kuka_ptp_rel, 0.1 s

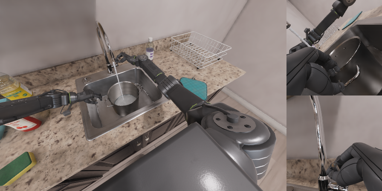R joints 57 21 -27 38 120 -42 -39, 754 -173 283, 29 85 -44, 87 -3 50, 0, tips 12 38 102, 18 40 105, 4 41 104, -11 54 101, -23 40 92. L joints 96 27 -133 77 17 39 64, 550 37 190, 2 -42 -91, -4 91 -42, 21, tips 12 -23 104, 20 -56 106, 5 -56 105, -8 -33 55, -18 -33 50. Torso joints 754. Camera 123 -35 673, 53 -31 -79, -50 -87 0

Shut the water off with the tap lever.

L: PTP_REL {A1 -0.05, A2 -0.20, A3 0.07, A4 -0.12, A5 0.03, A6 -0.07, A7 0.08}
L: GRIP(20.6)
